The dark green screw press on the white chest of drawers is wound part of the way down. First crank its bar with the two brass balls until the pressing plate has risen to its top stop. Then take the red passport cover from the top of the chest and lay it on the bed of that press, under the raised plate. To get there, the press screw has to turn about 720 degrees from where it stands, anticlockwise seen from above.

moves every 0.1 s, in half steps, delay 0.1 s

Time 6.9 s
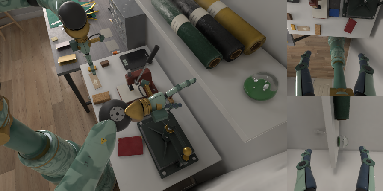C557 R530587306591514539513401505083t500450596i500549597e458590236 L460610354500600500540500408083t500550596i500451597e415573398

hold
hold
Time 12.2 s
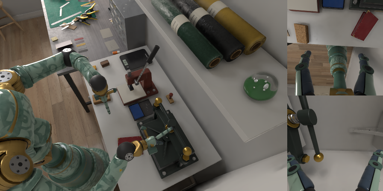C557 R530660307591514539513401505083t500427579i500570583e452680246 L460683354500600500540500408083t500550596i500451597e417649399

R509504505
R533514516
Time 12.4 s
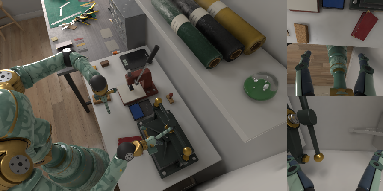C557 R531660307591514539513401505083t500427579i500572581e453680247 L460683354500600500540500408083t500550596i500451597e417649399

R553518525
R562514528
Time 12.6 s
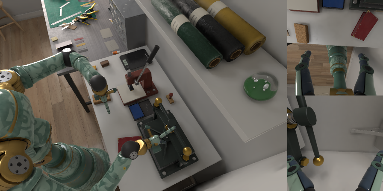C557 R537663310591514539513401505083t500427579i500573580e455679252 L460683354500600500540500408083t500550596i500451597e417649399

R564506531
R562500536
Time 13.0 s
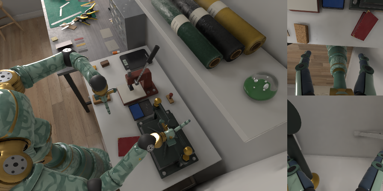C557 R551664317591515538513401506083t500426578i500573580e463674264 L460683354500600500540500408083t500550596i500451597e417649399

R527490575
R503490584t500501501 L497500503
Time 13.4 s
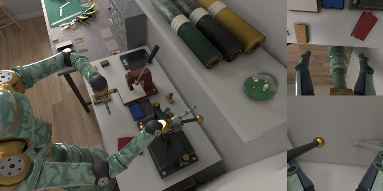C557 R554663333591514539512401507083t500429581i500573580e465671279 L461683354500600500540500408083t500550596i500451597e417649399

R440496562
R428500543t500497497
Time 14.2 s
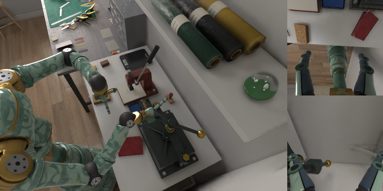C557 R527662334591513539512401505083t500429581i500573580e453685273 L460683355500600500540500408083t500550596i500451597e417649399

R490500418
R513500420t500495493
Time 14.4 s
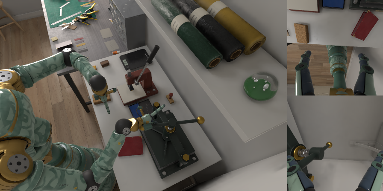C557 R526662326591513539513401505083t500427579i500573580e452686265 L460683354500600500540500408083t500550596i500451597e417649399

R532498426
R549498437
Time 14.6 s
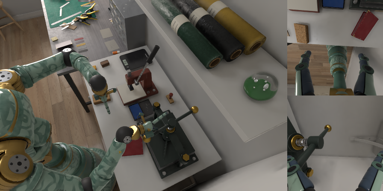C557 R530662319591514539513401505083t500426577i500573580e453684260 L460683354500600500540500408083t500550596i500451597e417649399

R564496457
R574496477t500496495
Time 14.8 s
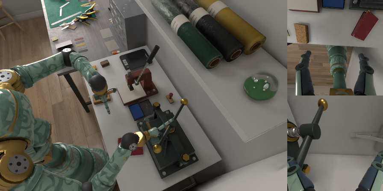C557 R536662314591514539513401505083t500425577i500573580e455681257 L460683354500600500540500408083t500550596i500451597e417649399

R574496500
R569494526t500497496
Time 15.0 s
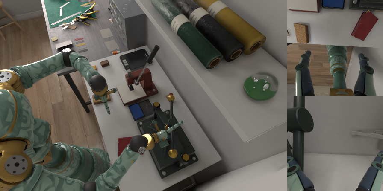C557 R545662314591515538514401505083t500426578i500573580e459677260 L460683354500600500540500408083t500550596i500451597e417649399

R558490548
R539488564t500497496
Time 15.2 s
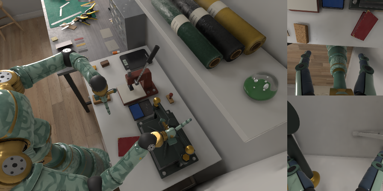C557 R552661318591515538514401506083t500426577i500573580e463674266 L460683354500600500540500408083t500550596i500451597e417649399

R519490574
R497490582t500498497
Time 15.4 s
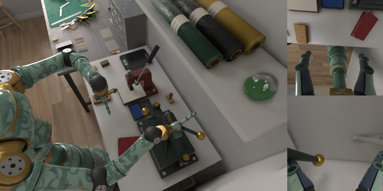C557 R555661325591515538513401507083t500426578i500573580e465671274 L461683354500600500540500408083t500550596i500451597e417649399

R476492583
R453496575e485510548
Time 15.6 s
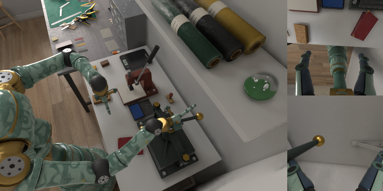C557 R554660333591514539512401508083t500426578i500573580e465670280 L461683354500600500540500408083t500550596i500451597e417649399

R435496560
R425500540
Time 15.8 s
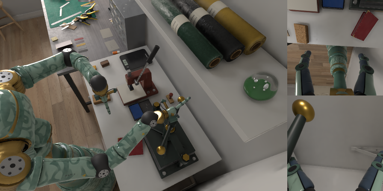C557 R548660340591513539512401507083t500428580i500573580e463673283 L460683354500600500540500408083t500550596i500451597e416649399

R419502514
R419502489t500494493
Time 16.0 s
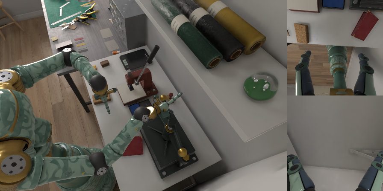C557 R540660343591513539512401506083t500429581i500573580e459677283 L460683355500600500540500408083t500550596i500451597e417649399

R425500466t500493492
R436500446t500493491
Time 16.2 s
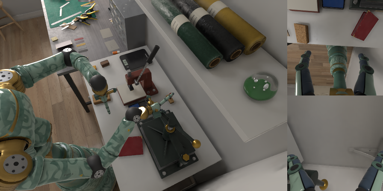C557 R532659340591513539512401506083t500429581i500573580e455682280 L460683355500600500540500408083t500550596i500451597e417649399

R454500431t500493490
R474500421
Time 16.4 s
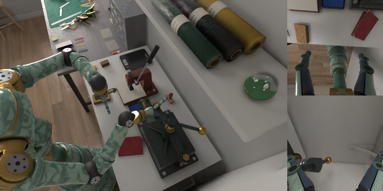C557 R527659333591513539512401505083t500426578i500573580e453685274 L460683355500600500540500408083t500550596i500451597e417649399

R495500418t500495493
R517500421
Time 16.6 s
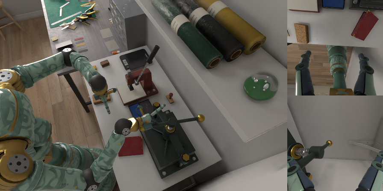C557 R526660325591513539513401505083t500426577i500573580e452686267 L460683354500600500540500408083t500550596i500451597e417649399

R536498428e516478442
R552496442
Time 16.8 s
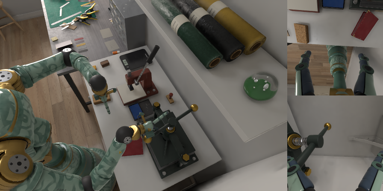C557 R530660318591514539513401505083t500426577i500573580e453684260 L460683354500600500540500408083t500550596i500451597e417649399

R561496460
R560496479
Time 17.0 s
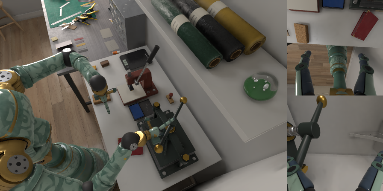C557 R537659314591514539513401505083t500425577i500573580e456681258 L460683354500600500540500408083t500550596i500451597e417649399

R551496492t500496494
R537496502
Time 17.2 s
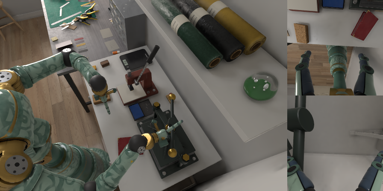C557 R543659313591515538513401505083t500425577i500573580e459678259 L460683354500600500540500408083t500550596i500451597e417649399

R527496507
R522496510
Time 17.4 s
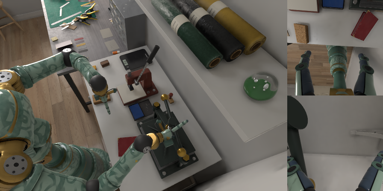C557 R546659313591515539514401506083t500425577i500573580e460677261 L460683354500600500540500408083t500550596i500451597e417649399

R516498510
R508496507
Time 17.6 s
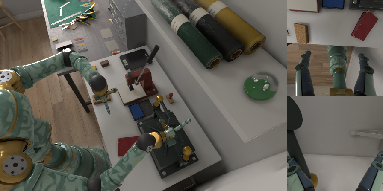C557 R548659314591515539513401506083t500425577i500573580e461676262 L460683354500600500540500408083t500550596i500451597e417649399

hold
hold
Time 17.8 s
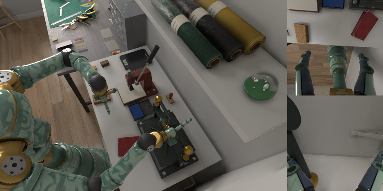C557 R548659314591515539514401506083t500425577i500573580e462675262 L460683354500600500540500408083t500550596i500451597e417649399

R467496491 L492516516
R431498480501500498500t500499498i500494505 L485532531
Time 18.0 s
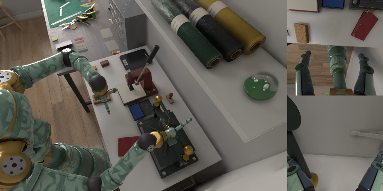C557 R546659314591515539514401506083t500426577i500573580e460677261 L460684356500600500540500408083t500550596i500451597e416649400

R404506477490494505500t500500501i500488510 L479540537
R390514481478488514500t500501501i500488509 L478540539
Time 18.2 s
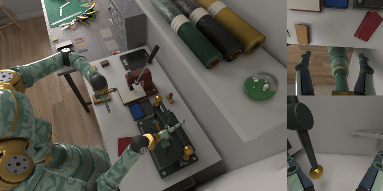C557 R536660311590518540515402510083t500426577i500568584e456680254 L458689360500600500540500408083t500550596i500451597e412651402

R391524490465480522500i500488508 L482536534
R400532501454474529500i500489507 L486528527
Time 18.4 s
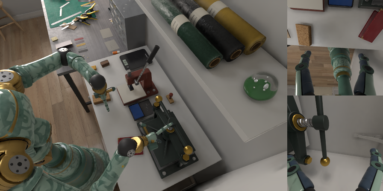C557 R524663310585530543522405524083t500428581i500561589e453679247 L456693364500600500540500408083t500550596i500451597e408653404

R414538510449472531500t500498498i500488507 L492516516
R425540514447472530500t500498498i500489505
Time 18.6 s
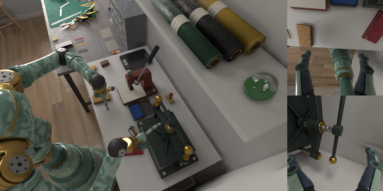C557 R514668311576548544529415544083t500429581i500555593e454676243 L455695366500600500540500408083t500550596i500451597e406653405

R432540519449472531500i500489503
R440542521448472533500i500490501
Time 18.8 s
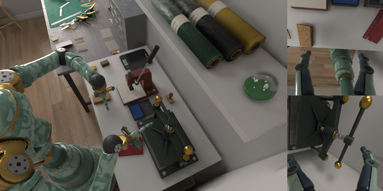C557 R506673313565565540532429563083t500427579i500548596e457673244 L455696366500600500540500408083t500550596i500451597e406653405

R445546525448472533500i500486501
R448548527449472531500i500487501
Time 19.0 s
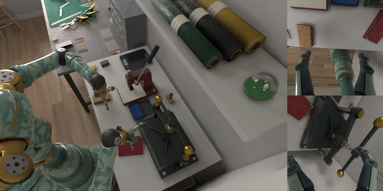C557 R500678316551580532532448579083t500427579i500542596e460672248 L455695366500600500540500408083t500550596i500451597e406653405

R454552529449474531500i500487500
R457556532449474531500i500488500
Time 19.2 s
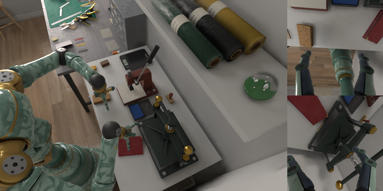C557 R495685319539590519528468591083t500427579i500534597e463671255 L455695366500600500540500408083t500550596i500451597e406653405

R458560534449472531500i500489500e528480567
R462566536449472531500t500501501i500494500e530466567
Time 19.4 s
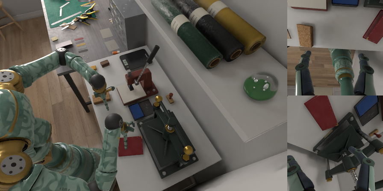C557 R490692322526596504520490597083t500427579i500527597e466670262 L455695366500600500540500408083t500550596i500451597e406653405

R470576536449474531500t500508508i500486498e523468580
R476586538451474532500t500504504i500496500e512476593
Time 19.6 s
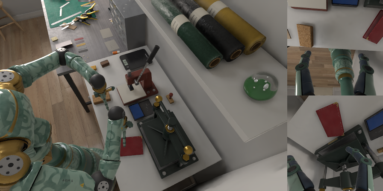C557 R487700326515598487510512599083t500429581i500523597e468666270 L455695366500600500540500408083t500550596i500451597e406653405

R485596537457476527500t500511509i500496500e494494602
R495598534465482522500
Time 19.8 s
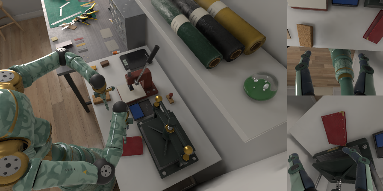C557 R485711330506595471499529596075t500433585i500519597e468665281 L455695366500600500540500408083t500550596i500451597e406653405

R505584523481490512500t500507505
R511564512495496502500t500504502
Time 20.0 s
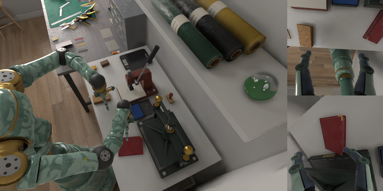C557 R485721333502593463493537592070t500439589i500519597e464667290 L455695366500600500540500408083t500550596i500451597e406653405

R508536503t500509505
Rt500517506
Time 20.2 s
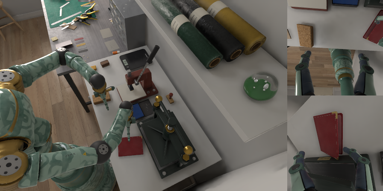C557 R486725334503593463492538592067t500442591i500519597e463668293 L455695366500600500540500408083t500550596i500451597e406653405

Rt500523505
Rt500519503
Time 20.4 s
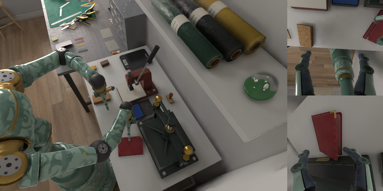C557 R487725334503593463492537592054t500455596i500519597e462668293 L455695366500600500540500408083t500550596i500451597e406653405

Rt500515501
Rt500511500
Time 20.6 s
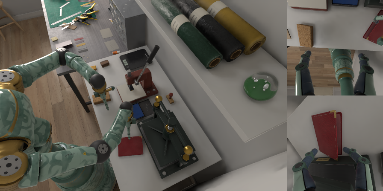C557 R487725334503593463492537592043t500465596i500519597e462668293 L455695366500600500540500408083t500550596i500451597e406653405

R499498496t500510500 L498498495
Rt500510500 L498496495
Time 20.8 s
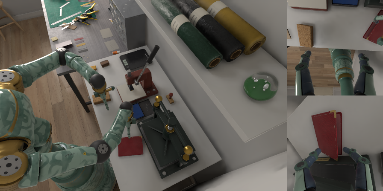C557 R487725334503593463492537592037t500471596i500519597e463668293 L455695366500600500540500408083t500550596i500451597e406653405

Rt500509500
Rt500513498i500480493
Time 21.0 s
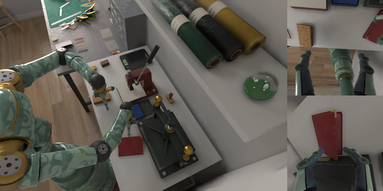C557 R487725334503593463492537592031t500477597i500519597e463668293 L455695366500600500540500408083t500550596i500451597e406653405

Rt500503500i500501500
Ri500503500
